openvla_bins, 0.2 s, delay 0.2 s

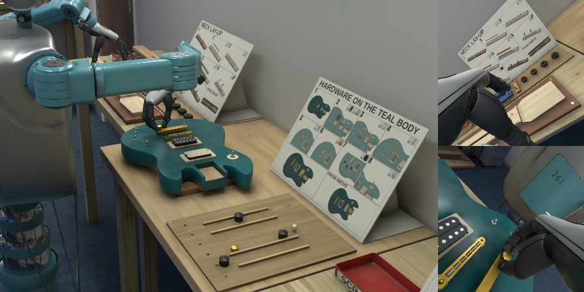R -179 -63 1747, -1 91 41, -85 21 -47, 14, tips 15 32 124, 24 61 126, 7 61 126. L -373 -288 1986, -1 91 41, -85 21 -49, 96, tips 15 12 123, 21 -106 124, 4 -106 125. Base. Camera 1612, 1 -91 -41

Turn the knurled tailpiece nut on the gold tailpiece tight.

128 128 128 128 136 132 0 128 130 126 128 129 128 127 124 127 128 128 128 128 128 128 255 128 128 128 128 128 128 128 128 128 128 128 128
